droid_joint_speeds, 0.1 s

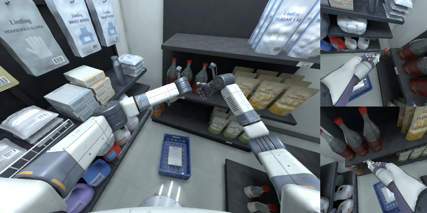R joints 48 33 -29 82 48 -75 90, 708 -224 845, 24 74 -63, 64 -61 -47, 30, tips 69 87 87, 31 127 112, 6 137 117, -21 130 111, -45 109 97. L joints 72 -3 -75 67 31 -86 161, 683 -119 844, 54 -55 -63, -29 -83 47, 30, tips 68 -88 86, 32 -128 110, 5 -137 117, -21 -129 112, -46 -109 97. Torso joints 574. Base. Head 0 45. Camera 132 0 1288, 71 0 -71, 0 -100 0

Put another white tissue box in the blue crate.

[0.00, -0.01, 0.00, -0.01, 0.00, 0.00, 0.00, 0.69, 0.000, 0.000, 0.000, 0.000, 0.000, 0.000, 0.000, 0.000, 0.000, 0.000, 0.000, 0.000, 0.000, 0.000, 0.000, -0.01, 0.00, -0.01, -0.01, 0.00, 0.01, 0.00, 0.68, 0.000, 0.000, 0.000, 0.000, 0.000, 0.000, 0.000, 0.000, 0.000, 0.000, 0.000, 0.000, 0.000, 0.000, 0.000, 0.088, 0.000, 0.000, 0.00, 0.00, 0.00]
